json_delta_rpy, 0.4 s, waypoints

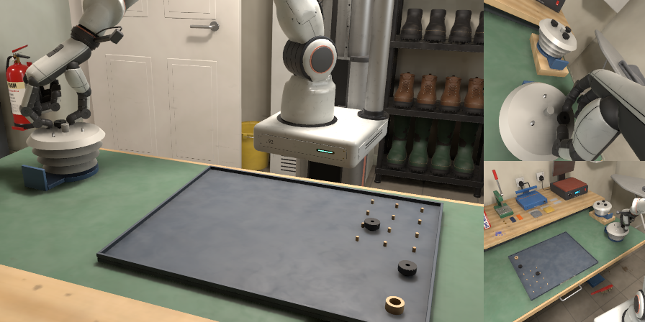R 623 -361 923, 1 -1 -100, 86 -51 1, 16, tips 22 39 155, 28 90 157, 9 63 99, -14 58 89, -30 58 80. Base. Camera 1359 527 1263, -81 -46 -36, -50 87 0

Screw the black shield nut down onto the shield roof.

{"arm": {"position": {"x": -0.1, "y": -0.1, "z": 0.3}, "grip": 0.03, "thumb": {"thumb_x": -12.8, "thumb_y": 9.2, "thumb_z": 0.0}, "index": {"index_x": 11.8, "index_y": -9.2, "index_z": -0.9}, "middle": {"middle_x": 0.0, "middle_y": 0.0, "middle_z": -0.4}, "ring": {"ring_x": -0.1, "ring_y": 0.0, "ring_z": 0.2}, "little": {"little_x": -0.3, "little_y": 0.1, "little_z": -0.8}}}
